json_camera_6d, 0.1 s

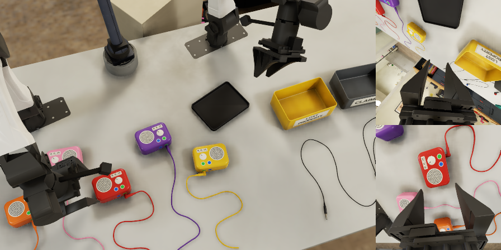R -234 151 1015, 24 33 91, 33 86 -39, 75. L 192 -135 1070, -15 91 39, 85 -9 53, 38. Camera 1041, 1 -46 -89
{"right": {"position": [-0.234, 0.151, 1.015], "rotation": [0.912, -0.400, -0.094, 0.335, 0.856, -0.393], "gripper": 0.075}, "left": {"position": [0.192, -0.135, 1.070], "rotation": [-0.513, -0.408, 0.755, 0.845, -0.086, 0.528], "gripper": 0.038}}

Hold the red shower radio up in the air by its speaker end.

{"right": {"position": [-0.236, 0.152, 1.018], "rotation": [0.918, -0.385, -0.092, 0.324, 0.865, -0.384], "gripper": 0.075}, "left": {"position": [0.192, -0.135, 1.070], "rotation": [-0.513, -0.408, 0.755, 0.845, -0.086, 0.527], "gripper": 0.038}}
